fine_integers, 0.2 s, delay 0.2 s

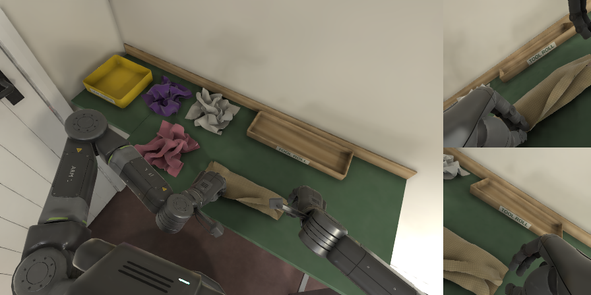R 483 -139 70, 1 17 -98, 100 4 1, 17, tips 15 31 124, 24 63 125, 6 63 125, -10 41 66, -21 39 60. L 437 66 26, 29 -10 -95, -95 4 -30, 0, tips 14 -40 125, 24 -48 125, 6 -49 126, -10 -43 56, -22 -42 51. Base. Camera 164 -59 775, 47 23 -85, 49 -87 4
48287,-13899,7049,-20915,-21765,-1951,1674,1489,3089,12432,2384,6271,12523,639,6255,12488,-968,4062,6637,-2126,3917,5963,43721,6622,2622,-20429,21567,-4197,0,1421,-3993,12499,2441,-4774,12486,633,-4932,12584,-1035,-4283,5575,-2204,-4197,5068,0,0,0

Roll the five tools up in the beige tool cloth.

48286,-13902,7044,-20913,-21765,-1950,1679,1482,3076,12433,2419,6280,12534,637,6261,12486,-969,4042,6584,-2105,3903,5994,43732,6620,2638,-20431,21567,-4202,0,1627,-5486,11969,2168,-4101,12201,547,-4200,12184,-1055,-4314,5564,-2164,-4195,5058,-1,1,-1
